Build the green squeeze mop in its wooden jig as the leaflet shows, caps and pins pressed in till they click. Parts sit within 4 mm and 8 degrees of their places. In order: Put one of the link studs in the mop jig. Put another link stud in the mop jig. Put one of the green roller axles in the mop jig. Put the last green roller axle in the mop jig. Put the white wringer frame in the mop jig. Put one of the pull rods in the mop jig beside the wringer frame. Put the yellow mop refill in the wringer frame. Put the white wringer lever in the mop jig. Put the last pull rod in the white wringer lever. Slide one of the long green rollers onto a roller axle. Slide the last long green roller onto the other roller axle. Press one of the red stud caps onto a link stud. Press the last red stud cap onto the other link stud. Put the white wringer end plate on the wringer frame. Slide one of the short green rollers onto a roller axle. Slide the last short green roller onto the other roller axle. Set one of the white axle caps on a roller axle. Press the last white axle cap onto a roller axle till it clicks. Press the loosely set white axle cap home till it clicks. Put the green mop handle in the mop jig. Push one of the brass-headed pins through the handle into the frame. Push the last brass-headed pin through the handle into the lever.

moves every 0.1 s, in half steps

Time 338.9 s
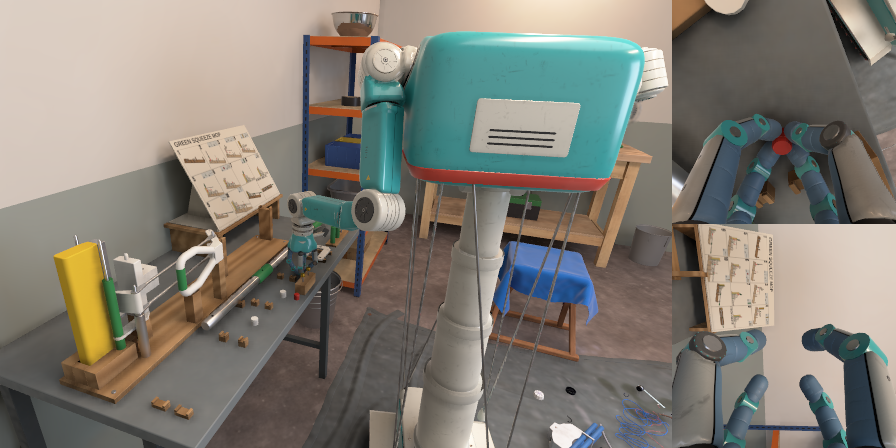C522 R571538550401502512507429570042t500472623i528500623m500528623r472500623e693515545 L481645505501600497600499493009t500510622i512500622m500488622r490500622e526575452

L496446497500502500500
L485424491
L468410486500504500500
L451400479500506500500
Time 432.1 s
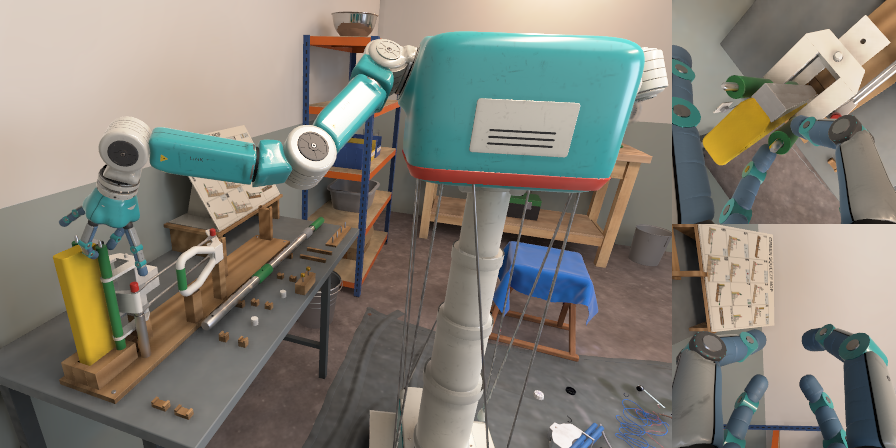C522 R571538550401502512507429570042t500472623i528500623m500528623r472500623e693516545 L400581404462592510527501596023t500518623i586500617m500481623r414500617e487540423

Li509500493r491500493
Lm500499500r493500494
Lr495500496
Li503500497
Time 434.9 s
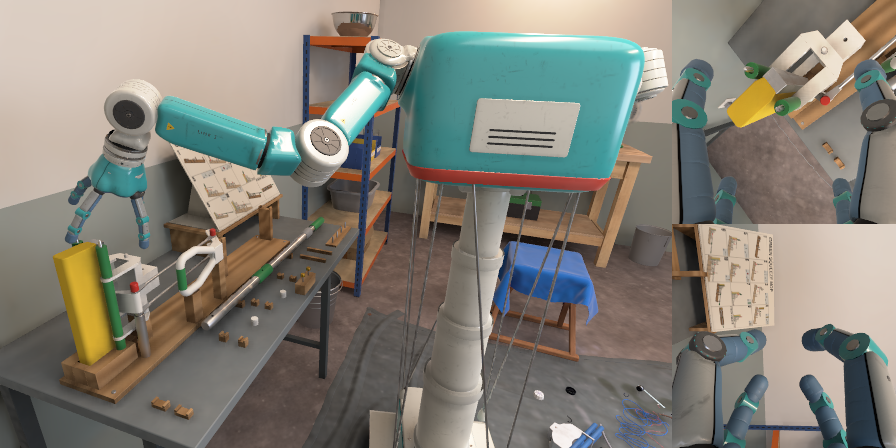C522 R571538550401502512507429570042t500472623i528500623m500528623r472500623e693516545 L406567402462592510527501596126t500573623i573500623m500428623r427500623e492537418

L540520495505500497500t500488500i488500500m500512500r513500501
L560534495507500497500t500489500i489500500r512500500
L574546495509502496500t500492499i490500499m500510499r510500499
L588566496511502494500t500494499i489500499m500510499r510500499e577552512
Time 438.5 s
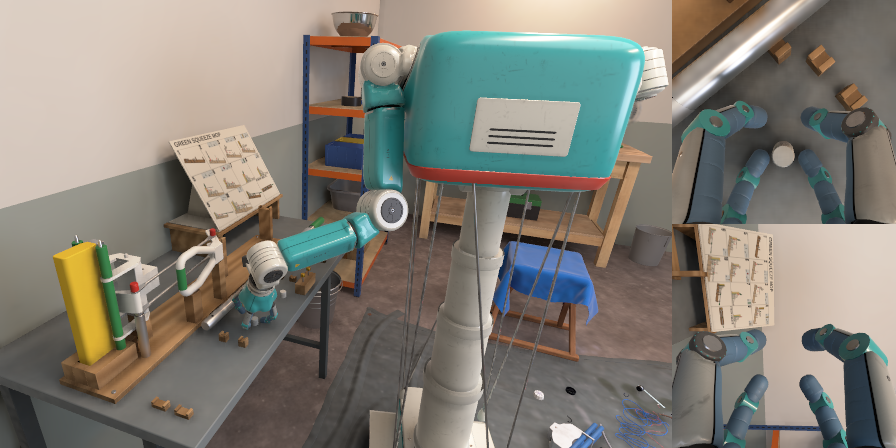C522 R571538550401502512507429570042t500472623i528500623m500528623r472500623e693516545 L457643445478589540528467590040t500527623i527500623m500473623r474500623e529576457

hold
hold
L498500498
hold
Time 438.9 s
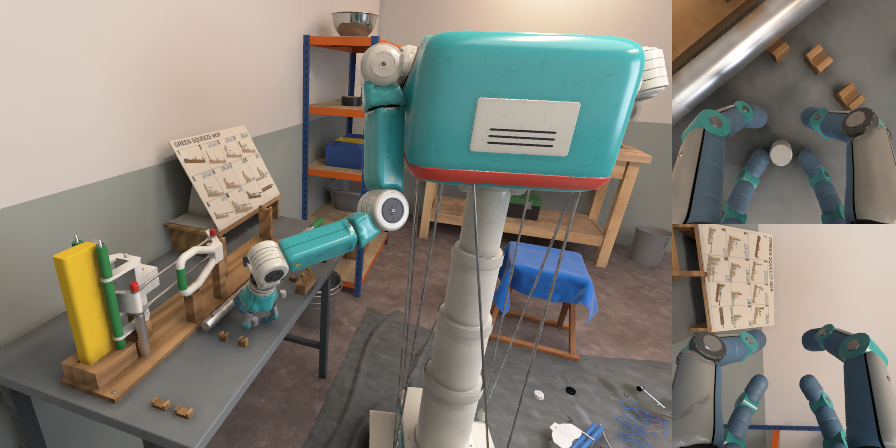C522 R571538550401502512507429570042t500472623i528500623m500528623r472500623e693516545 L457643446478589540528467590040t500527623i527500623m500473623r474500623e530576457

Lt500492500i491500500m500509500r509500500
Lt500497500i497500499m500503499r503500499
Lt500495498i492500497m500508497r508500497
Lt500497500i497500500m500503500r503500500
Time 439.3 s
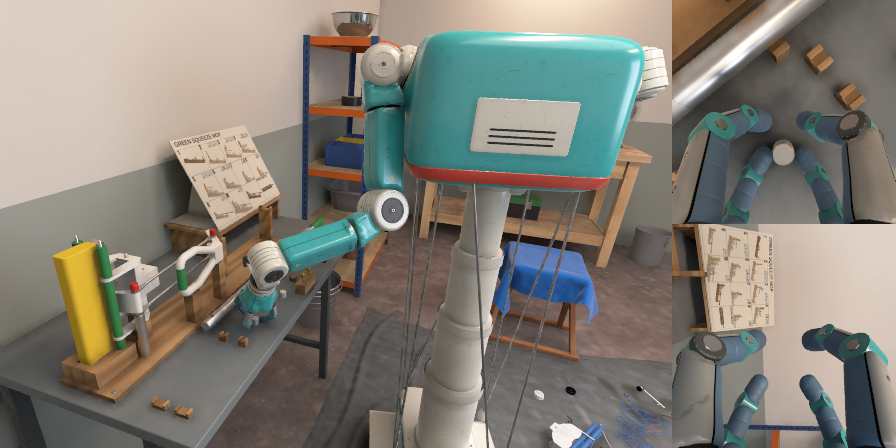C522 R571538550401502512507429570042t500472623i528500623m500528623r472500623e693516545 L457643445478589540528467590030t500522623i521500622m500479622r479500622e530576457

Lt500496501i497500501m500503501r503500501
Lm500497501r497500501
Lt500496500i496500500
Lt500498498i496500498m500505498r505500498
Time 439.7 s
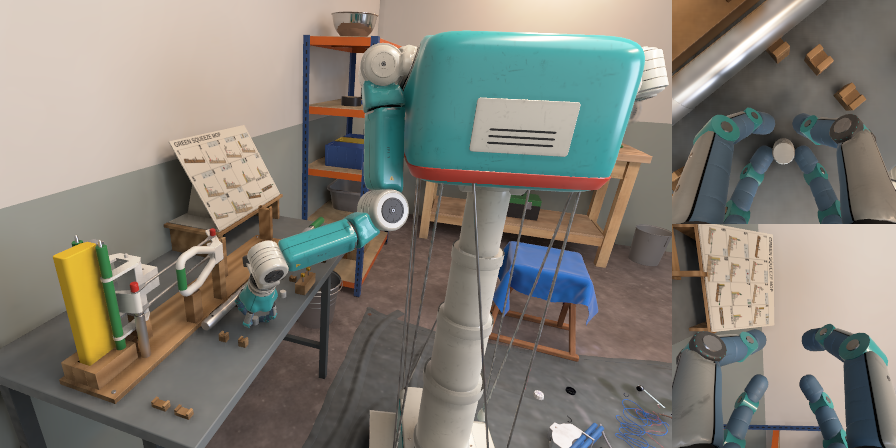C522 R571538550401502512507429570042t500472623i528500623m500528623r472500623e693516545 L457643445478589540528467590026t500518623i518500623m500478623r478500623e530576457

Lt500494497i490500496m500513496r513500496
Lt500495497i491500496m500513496r513500496
hold
Li497500498
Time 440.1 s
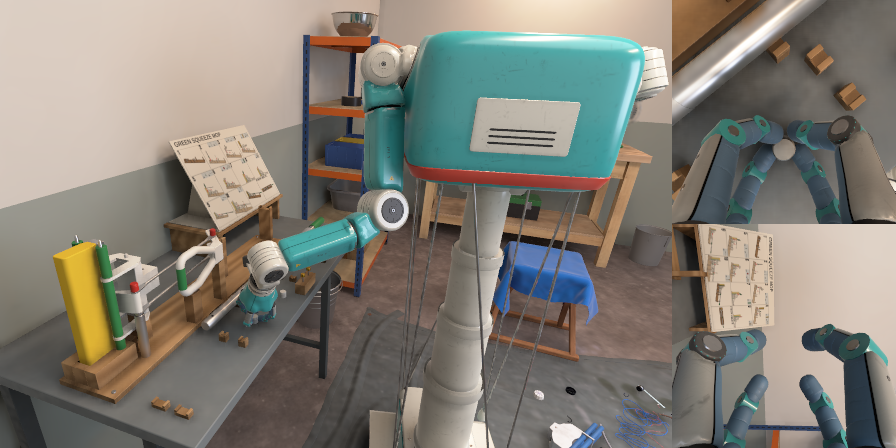C522 R571538550401502512507429570042t500472623i528500623m500528623r472500623e693516545 L457643445478589540528467590016t500512620i510500620m500483622r483500622e530576457

Li499500499
hold
hold
hold
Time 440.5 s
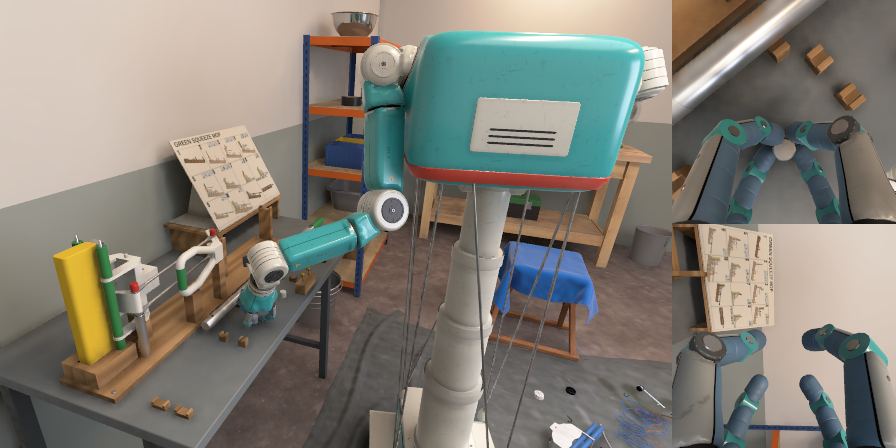C522 R571538550401502512507429570042t500472623i528500623m500528623r472500623e693516545 L457643445478589540528467590016t500512620i509500619m500483622r483500622e530576457

hold
hold
hold
hold
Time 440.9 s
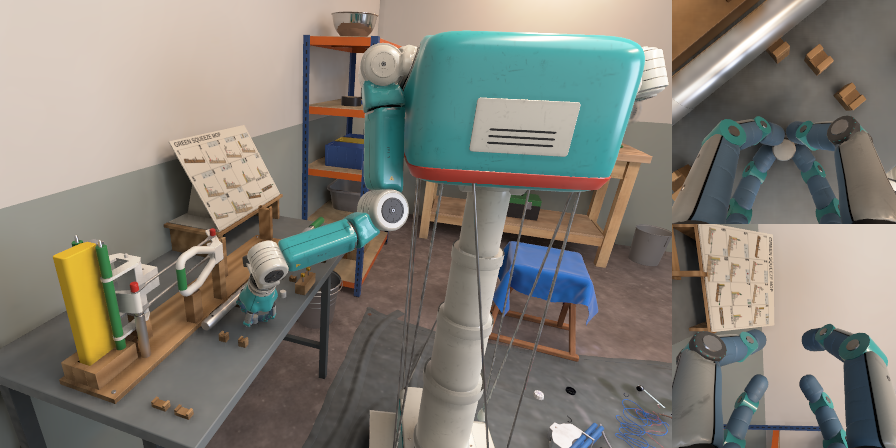C522 R571538550401502512507429570042t500472623i528500623m500528623r472500623e693516545 L457643445478589540528467590016t500512620i509500619m500483622r483500622e530576457

hold
hold
hold
hold
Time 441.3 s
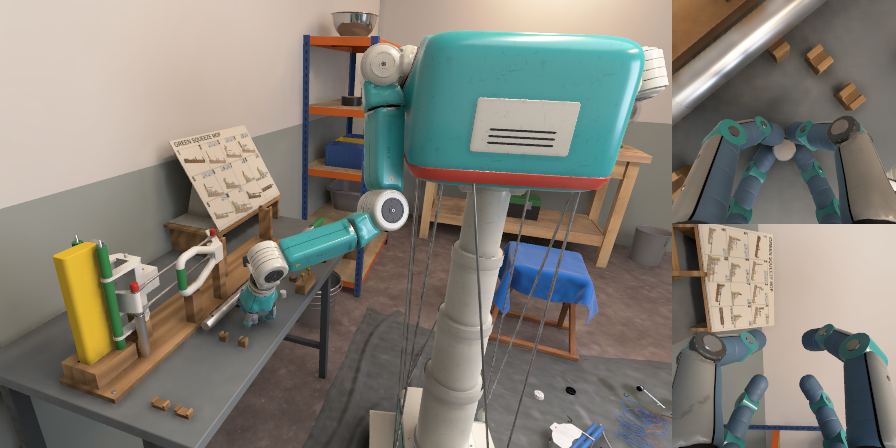C522 R571538550401502512507429570042t500472623i528500623m500528623r472500623e693516545 L457643445478589540528467590016t500512620i509500619m500483622r483500622e530576457

hold
hold
hold
hold
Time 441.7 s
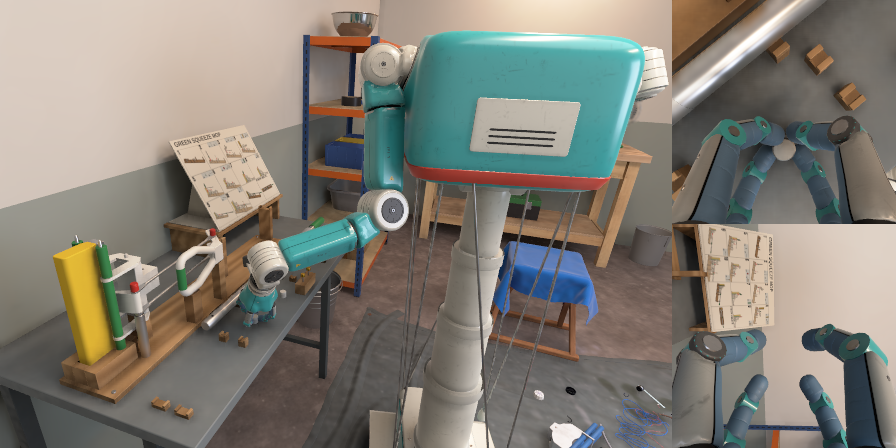C522 R571538550401502512507429570042t500472623i528500623m500528623r472500623e693516545 L457643445478589540528467590016t500512620i509500619m500483622r483500622e530576457

hold
hold
hold
hold
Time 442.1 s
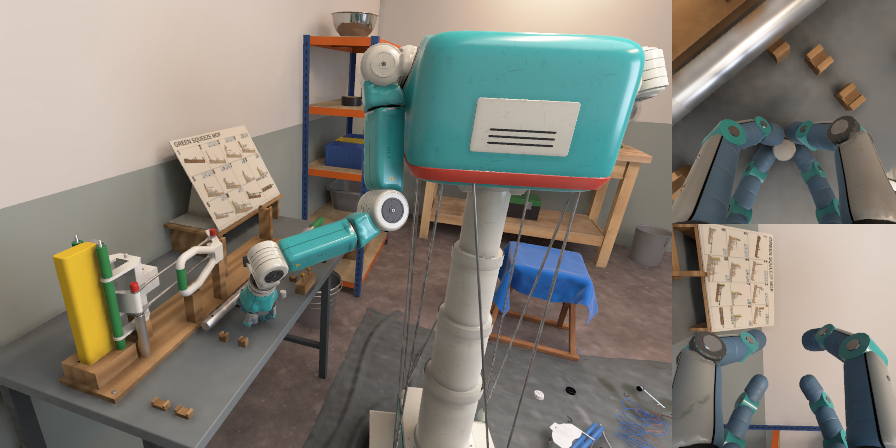C522 R571538550401502512507429570042t500472623i528500623m500528623r472500623e693516545 L457643445478589540528467590016t500512620i509500619m500483622r483500622e530576457

hold
hold
hold
hold
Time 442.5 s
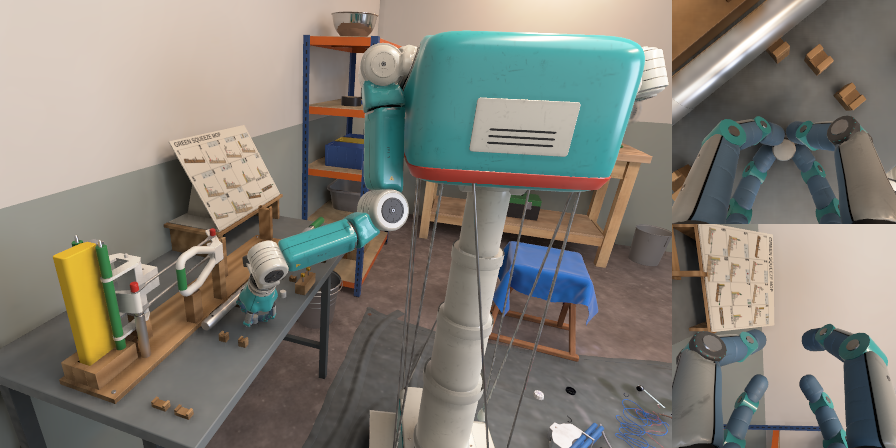C522 R571538550401502512507429570042t500472623i528500623m500528623r472500623e693516545 L457643445478589540528467590016t500512620i509500619m500483622r483500622e530576457

hold
hold
hold
hold
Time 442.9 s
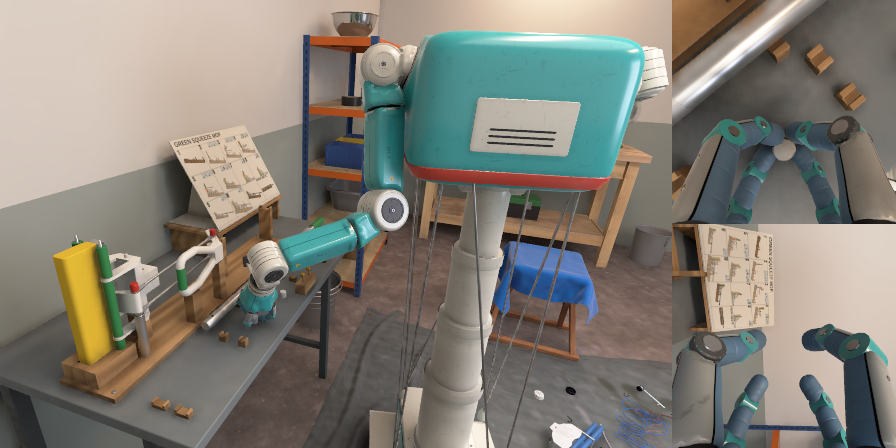C522 R571538550401502512507429570042t500472623i528500623m500528623r472500623e693516545 L457643445478589540528467590016t500512620i509500619m500483622r483500622e530576457

hold
hold
hold
hold
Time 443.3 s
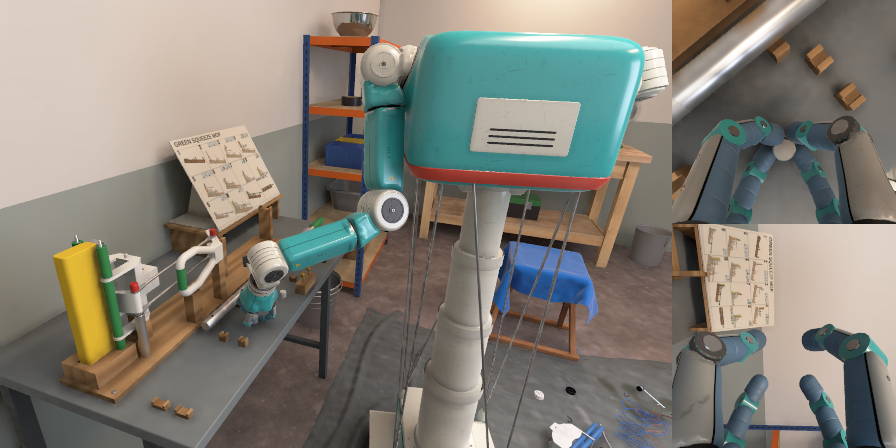C522 R571538550401502512507429570042t500472623i528500623m500528623r472500623e693516545 L457643445478589540528467590016t500512620i509500619m500483622r483500622e530576457

hold
hold
hold
hold
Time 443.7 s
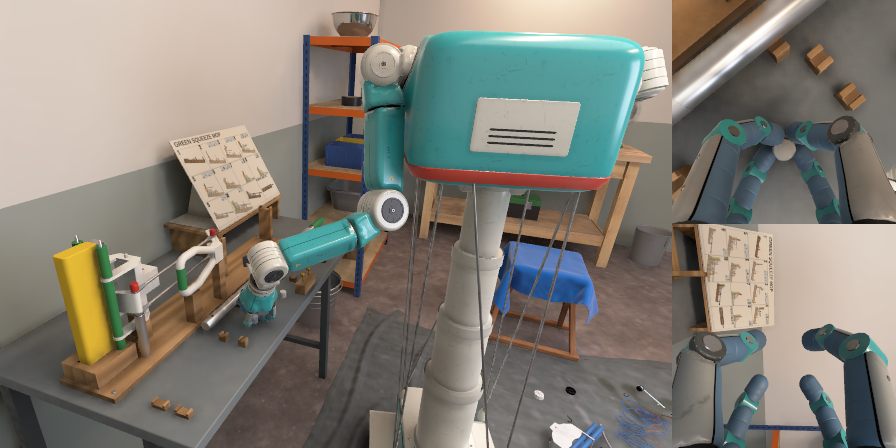C522 R571538550401502512507429570042t500472623i528500623m500528623r472500623e693516545 L457643445478589540528467590016t500512620i509500619m500483622r483500622e530576457

hold
hold
hold
hold
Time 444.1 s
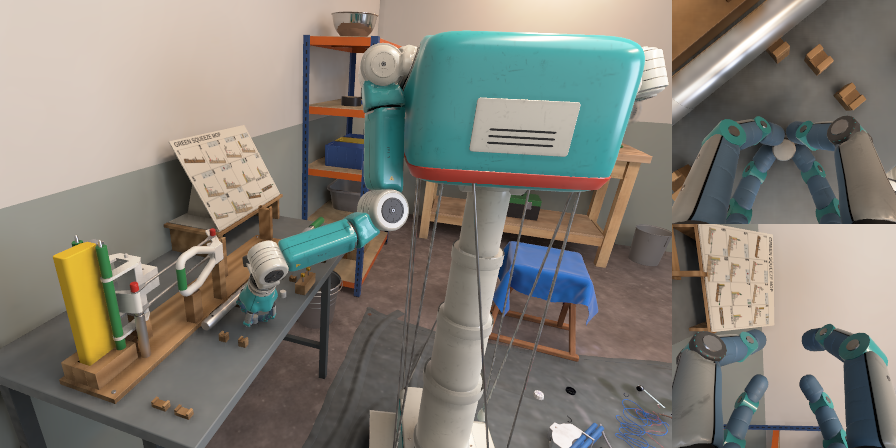C522 R571538550401502512507429570042t500472623i528500623m500528623r472500623e693516545 L457643445478589540528467590016t500512620i509500619m500483622r483500622e530576457

L498474498
L498446498
L499422496500498500500
L495406495500496500500e514500501
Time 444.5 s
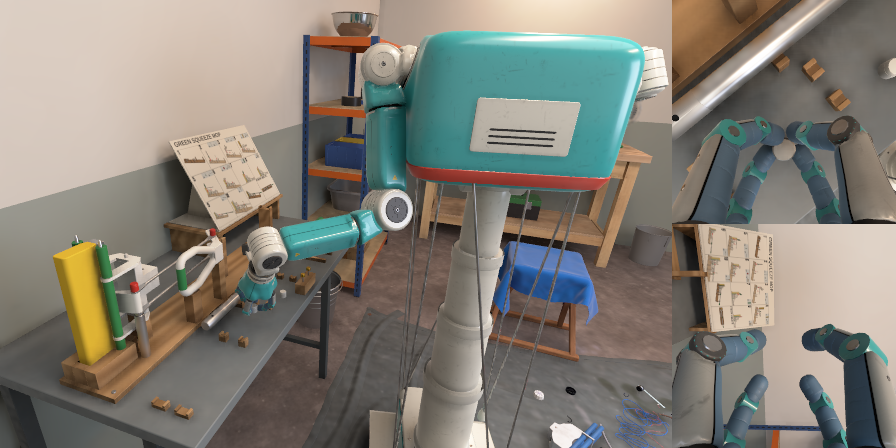C522 R571538550401502512507429570042t500472623i528500623m500528623r472500623e693516545 L457633445477589539527467591016t500512620i509500619m500483622r483500622e532576456

L489390492500494498500e503500496
L484378489500492498500e492496486
L482372487500490498500e484494479
L484374487500490498500e484484454
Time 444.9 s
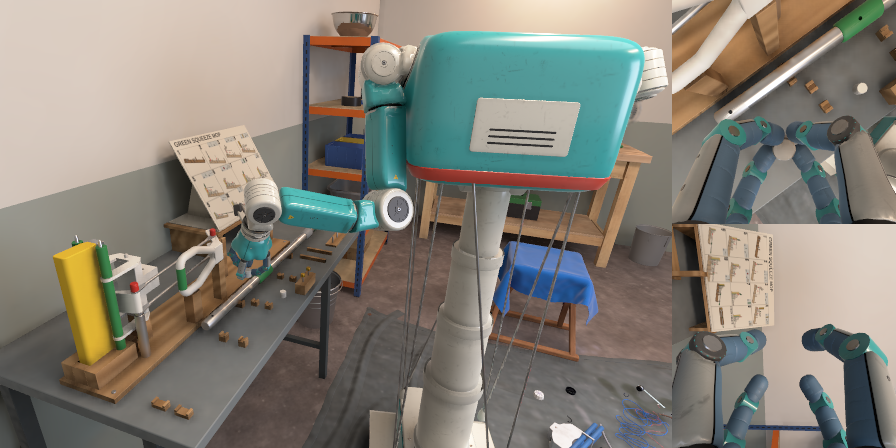C522 R571538550401502512507429570042t500472623i528500623m500528623r472500623e693516545 L454607443476590537521468592016t500512620i509500619m500483622r483500622e530575452

L482374489500490498500e489466425
L478376486498490498500e487450406
L464382477498482498500e472436399
L443396469500474498500e455430404
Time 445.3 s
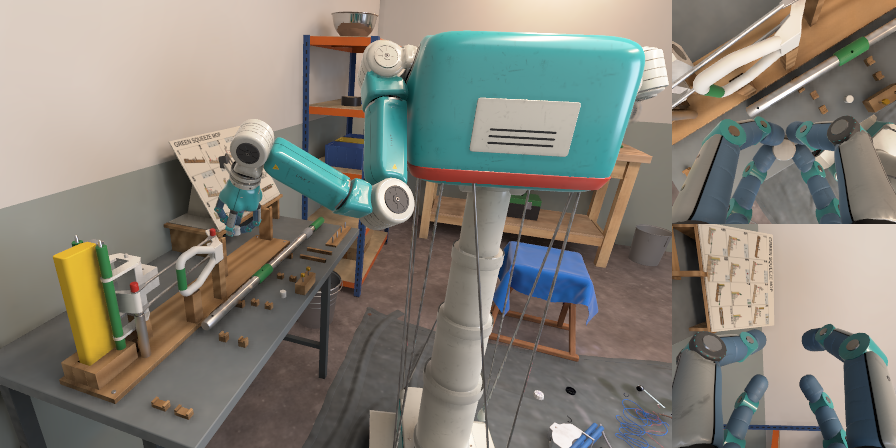C522 R571538550401502512507429570042t500472623i528500623m500528623r472500623e693516545 L448580440473591532510470595016t500512620i509500619m500483622r483500622e526564432

L418422459500468498500e431442434
L402448449498460498500
L390470443498456500500
L387484441498454502500
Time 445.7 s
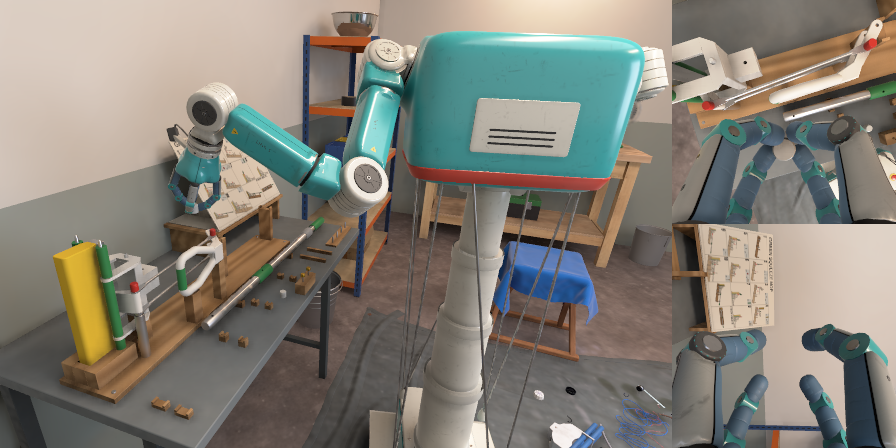C522 R571538550401502512507429570042t500472623i528500623m500528623r472500623e693516545 L428568429466592521483472594016t500512620i509500619m500483622r483500622e509553422

L387492441500454502500
L389494441499456504500
L396496444499458506500e422476524
L408498448499460506500e428478527
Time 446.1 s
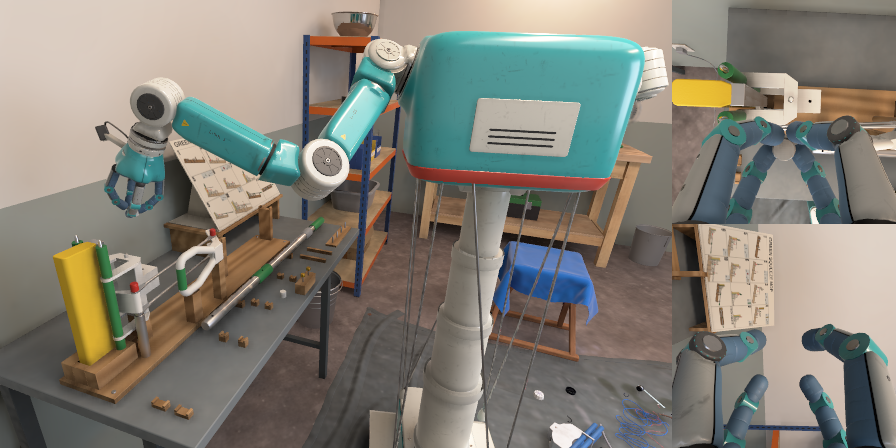C522 R571538550401502512507429570042t500472623i528500623m500528623r472500623e693516545 L404566417459591508454472584016t500512620i509500619m500483622r483500622e491546424

L420502457499464506500
L434506463501468506500
L451506471501474504500
L465506479499480504500
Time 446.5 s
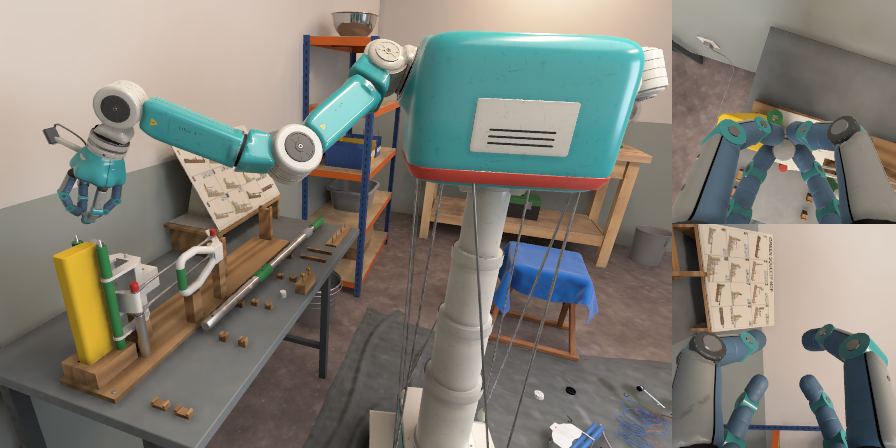C522 R571538550401502512507429570042t500472623i528500623m500528623r472500623e693516545 L390567409455589498436469570016t500512620i509500619m500483622r483500622e480540428

L482504489499488504500
hold
hold
hold
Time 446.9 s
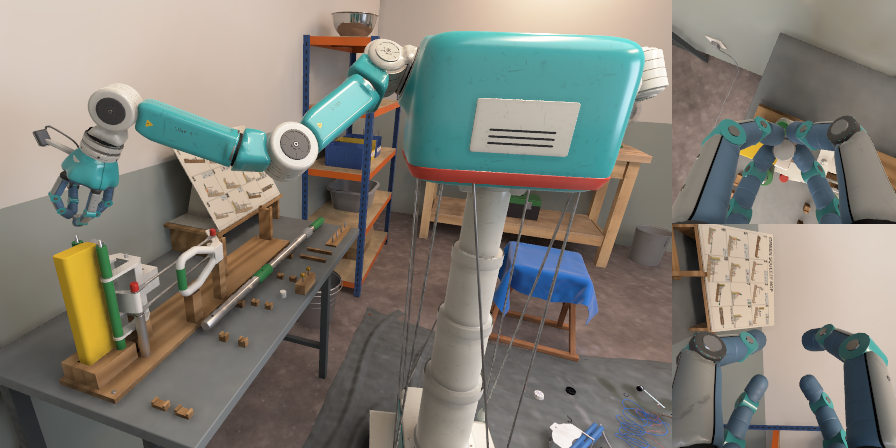C522 R571538550401502512507429570042t500472623i528500623m500528623r472500623e693516545 L388567408454589496433468567016t500512620i509500619m500483622r483500622e478540429

L496504497
L493508495
L493510495
L493510495
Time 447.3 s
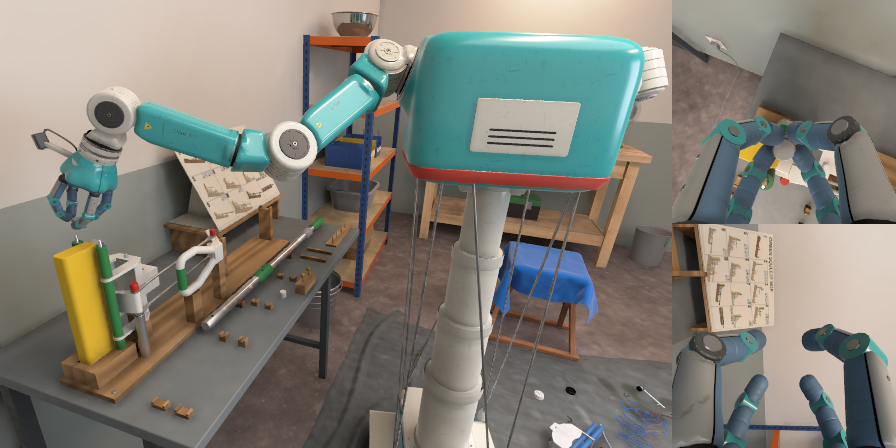C522 R571538550401502512507429570042t500472623i528500623m500528623r472500623e693516545 L387569408454589496433468567016t500512620i509500619m500483622r483500622e478540430

L492510497
L492508497
L493510495
L493510495
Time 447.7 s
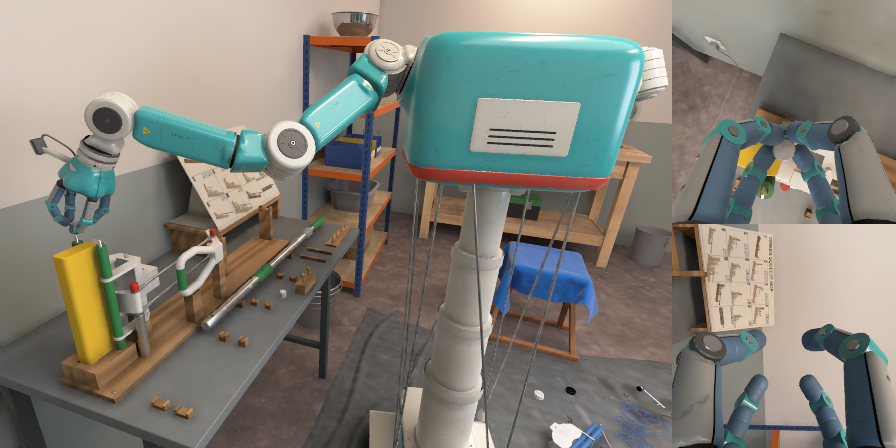C522 R571538550401502512507429570042t500472623i528500623m500528623r472500623e693516545 L386571408454589496433468567016t500512620i509500619m500483622r483500622e477539430

L495510495502500500500
L496510497
L498510498
L499510496
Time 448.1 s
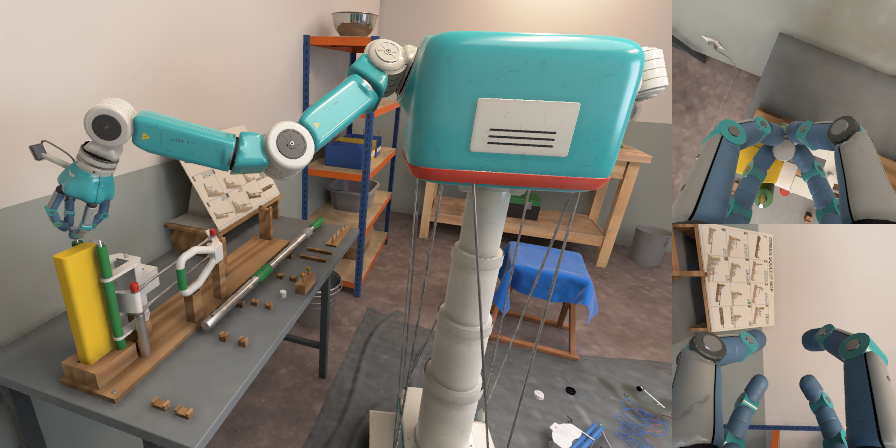C522 R571538550401502512507429570042t500472623i528500623m500528623r472500623e693516545 L385573408454589496433468567016t500512620i509500619m500483622r483500622e477540431

L499510496
hold
L498504498
hold
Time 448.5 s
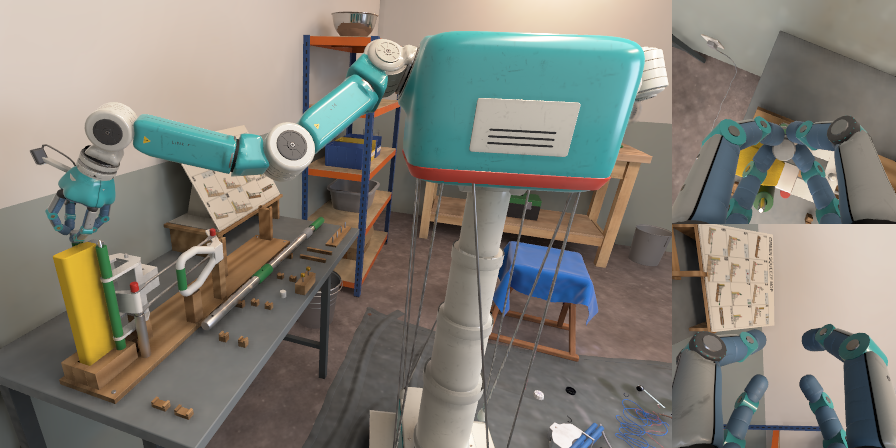C522 R571538550401502512507429570042t500472623i528500623m500528623r472500623e693516545 L385575407454589496433468567016t500512620i509500619m500483622r483500622e477540431

hold
hold
hold
L497498495
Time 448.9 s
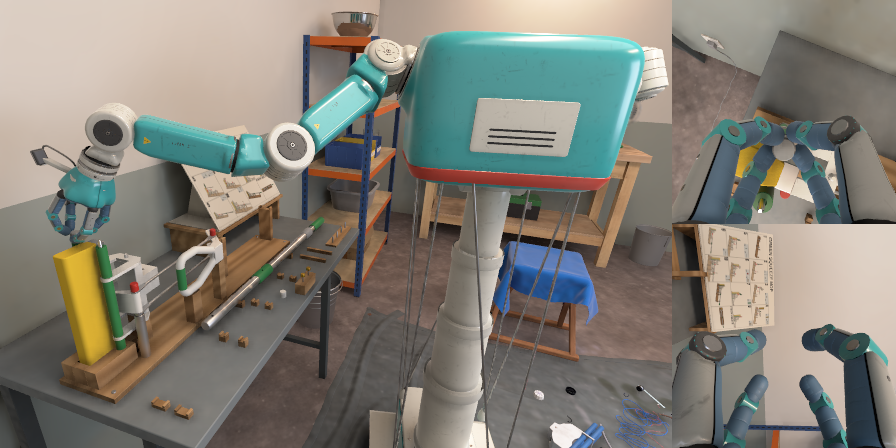C522 R571538550401502512507429570042t500472623i528500623m500528623r472500623e693516545 L385575407454589496433468567016t500512620i509500619m500483622r483500622e477540431

hold
hold
hold
Lt500501501i501500501m500508497r508500497
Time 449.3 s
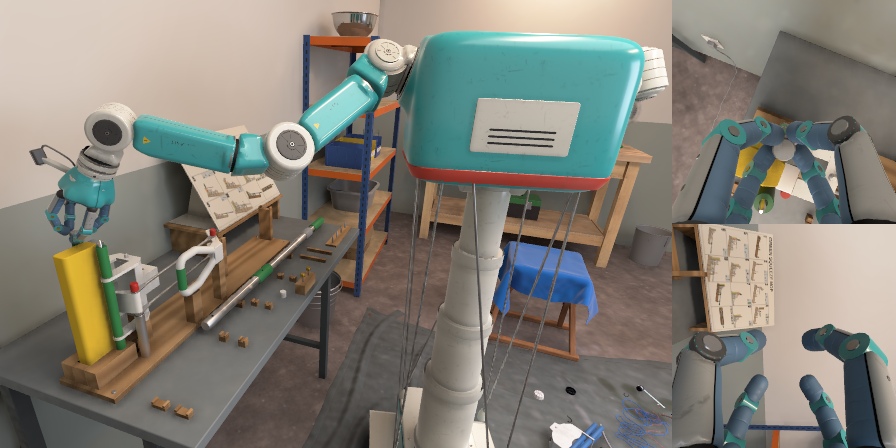C522 R571538550401502512507429570042t500472623i528500623m500528623r472500623e693516545 L385575407454589496433468567016t500512620i509500619m500483622r483500622e477540431

Lt500504502i505500502m500503498r503500498
Lt500509503i511500504m500497500r497500500
Lt500511503i514500504m500494501r494500501
Lm500494501r494500501
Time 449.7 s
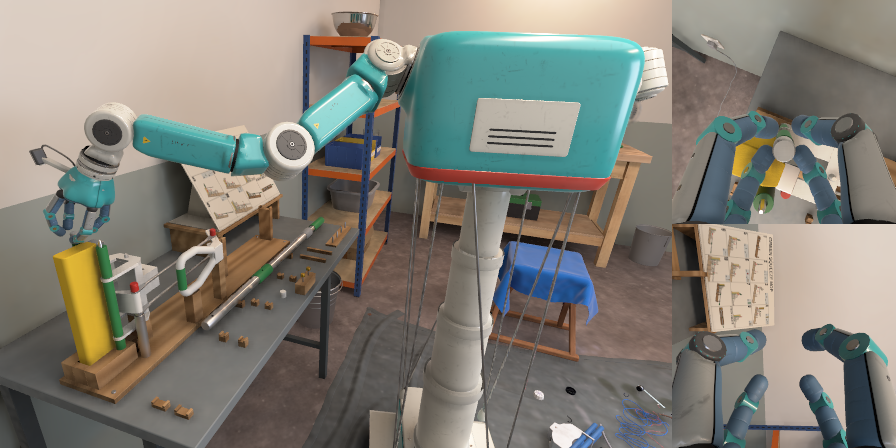C522 R571538550401502512507429570042t500472623i528500623m500528623r472500623e693516545 L385575407454589496433468567026t500519623i517500622m500480623r480500623e477540431

Lm500495501r495500501
Lt500501500i503500500m500498500r498500500
hold
hold
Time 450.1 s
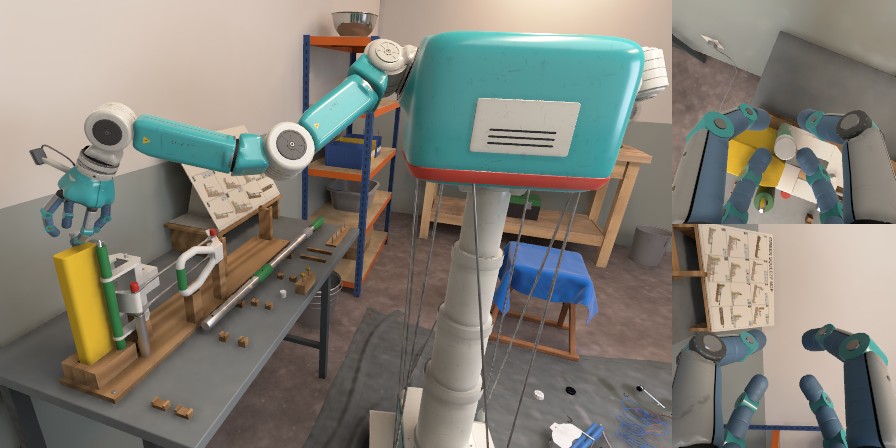C522 R571538550401502512507429570042t500472623i528500623m500528623r472500623e693516545 L385575407454589496433468567034t500523623i524500623m500476623r476500623e477540431

hold
L498498498500496498500
L498492498501488492500
L498488498502482488500
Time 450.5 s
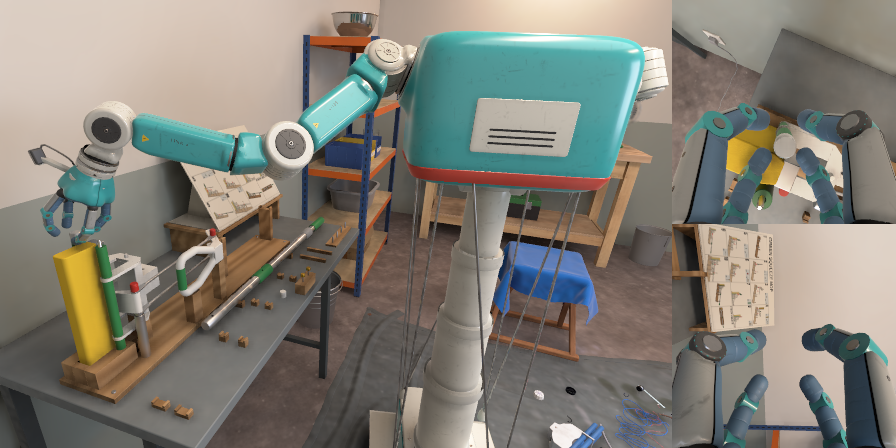C522 R571538550401502512507429570042t500472623i528500623m500528623r472500623e693516545 L385574407456590495430469564034t500523623i524500623m500476623r476500623e476539431

L498486498502480488500
L498486498502480488500
L496486497502480488500
L498490498502482490500
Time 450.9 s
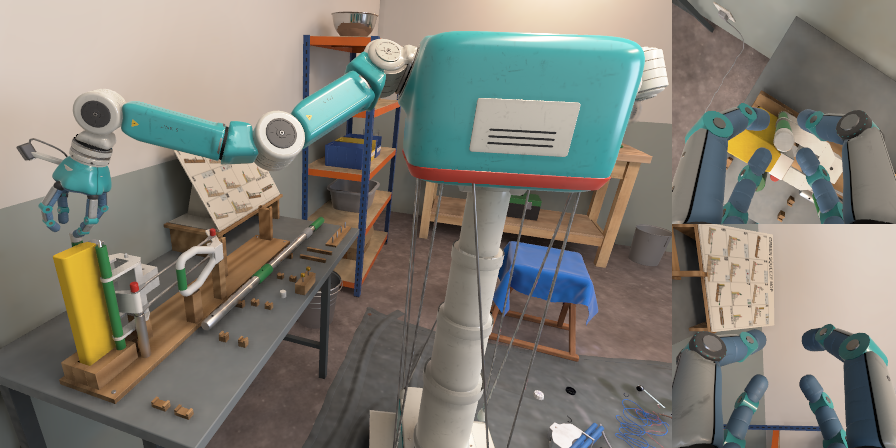C522 R571538550401502512507429570042t500472623i528500623m500528623r472500623e693516545 L386571407465593490418475552034t500523623i524500623m500476623r476500623e472535433

L498494498501490494500
hold
hold
hold
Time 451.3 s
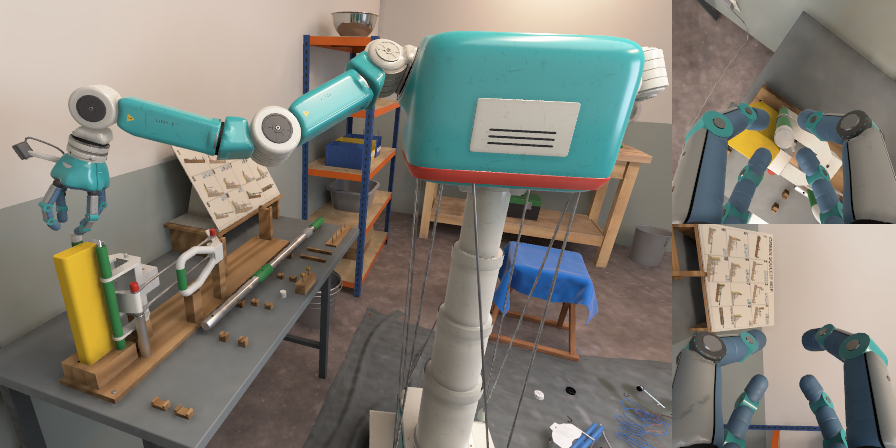C522 R571538550401502512507429570042t500472623i528500623m500528623r472500623e693516545 L386571407468594489415477548034t500523623i524500623m500476623r476500623e470533433

Lt500494500i495500500m500505500r505500500
hold
Li495500500m500505500r505500500
Lt500494500i495500500m500505500r505500500
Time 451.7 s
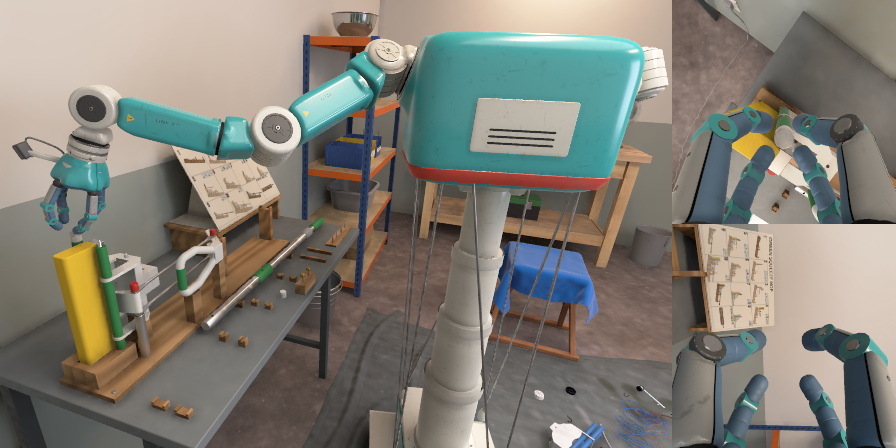C522 R571538550401502512507429570042t500472623i528500623m500528623r472500623e693516545 L386571407468594489415477548024t500518623i520500623m500480623r480500623e470533433

Lt500495500i495500500m500505500r505500500
Lt500494500i495500500m500505500r505500500
Lt500494500i495500500m500505500r505500500
Lt500494500i495500500m500505500r505500500
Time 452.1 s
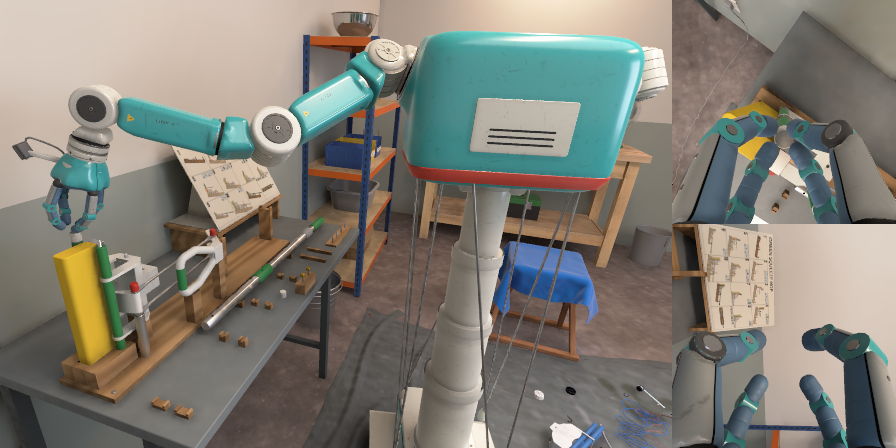C522 R571538550401502512507429570042t500472623i528500623m500528623r472500623e693516545 L386571407468594489415477548013t500511624i515500623m500485623r486500623e470533433

Lt500494500i495500500m500505500r505500500
Lt500494500i494500500m500506500r506500500
Lt500495500i494500500m500506500r506500500
Li494500499m500506499r506500499
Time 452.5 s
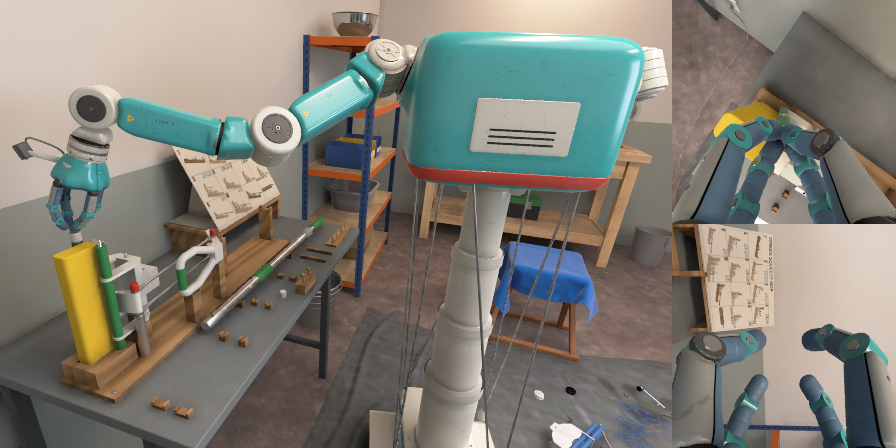C522 R571538550401502512507429570042t500472623i528500623m500528623r472500623e693516545 L386571407468594489415477548001t500505624i510500624m500491624r490500624e470533433

Lt500497499i493500499m500506499r507500499
Lt500494497i493500496m500506497r508500496
Li492500495m500507496r509500495
Li492500495r508500495
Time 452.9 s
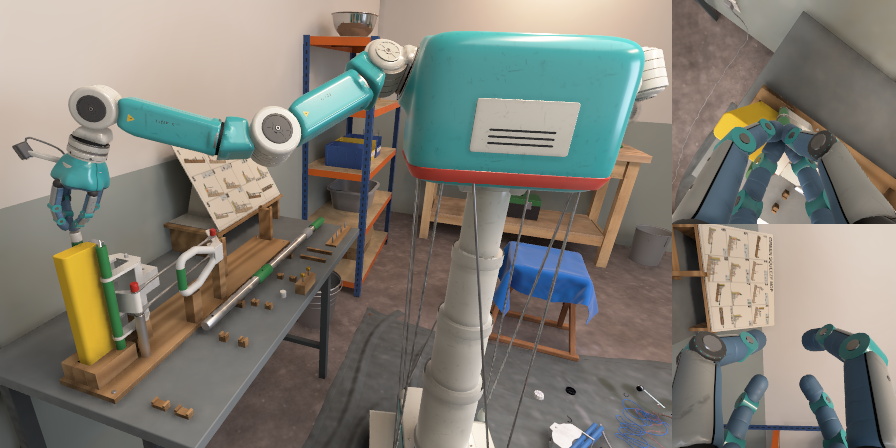C522 R571538550401502512507429570042t500472623i528500623m500528623r472500623e693516545 L386571407468594489415477548000t500505624i508500624m500493624r492500625e470533433

Li492500496r508500496
Lt500494497
hold
hold
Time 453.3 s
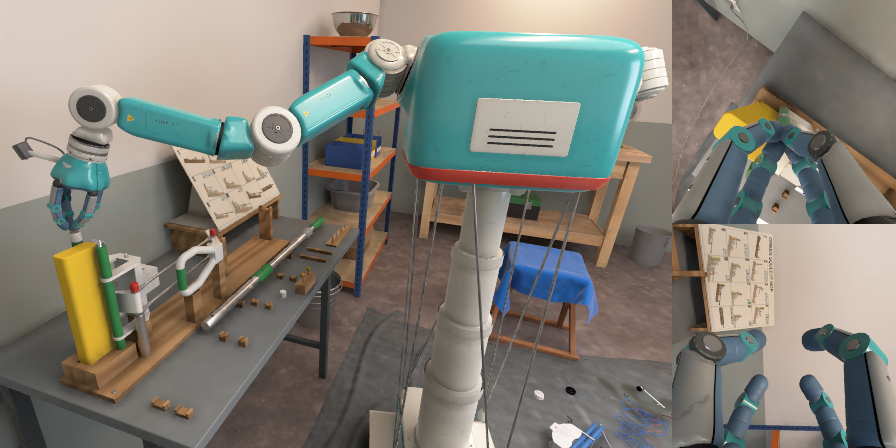C522 R571538550401502512507429570042t500472623i528500623m500528623r472500623e693516545 L386571407468594489415477548000t500505624i508500624m500493623r492500624e470533433

hold
Lt500495497
Li493500496r507500496
L496504497
